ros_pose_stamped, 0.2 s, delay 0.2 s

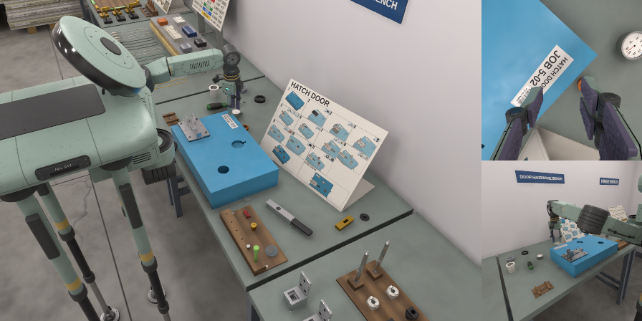R 646 278 141, 2 0 -100, 77 63 1, 44. Base. Camera 63 -938 1042, 34 66 -67, 89 -46 0
pose: {position: {x: 0.6457, y: 0.2776, z: 0.1408}, orientation: {x: 0.428, y: 0.904, z: 0.003, w: 0.010}}
gripper: {position: 0.0436}
base: {forward: 0.0000, left: 0.0000, turn_left: 0.000}

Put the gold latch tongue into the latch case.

pose: {position: {x: 0.6427, y: 0.1716, z: 0.1583}, orientation: {x: 0.570, y: 0.821, z: -0.002, w: 0.010}}
base: {forward: -0.0002, left: 0.0000, turn_left: 0.000}
